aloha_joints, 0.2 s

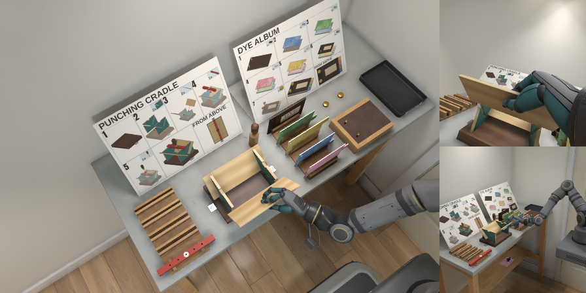R joints 41 54 60 128 -17 -56 -8, 531 209 137, 56 62 -56, 74 -6 67, 2, tips 13 30 105, 18 43 106, 3 45 105. Torso joints 565. Base. Camera 318 466 1155, 38 -22 -90, -55 -84 -3
[0.708, 0.936, 1.043, 2.242, -0.298, -0.984, -0.139, 0.02, 0.013, 0.030, 0.105, 0.018, 0.043, 0.106, 0.003, 0.045, 0.105, 0.565, 0.000, 0.000, 0.000]

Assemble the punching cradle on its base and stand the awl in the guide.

[0.697, 0.952, 1.028, 2.226, -0.307, -0.984, -0.141, 0.00, 0.017, 0.047, 0.099, 0.017, 0.038, 0.103, 0.004, 0.043, 0.104, 0.565, 0.000, 0.000, 0.000]
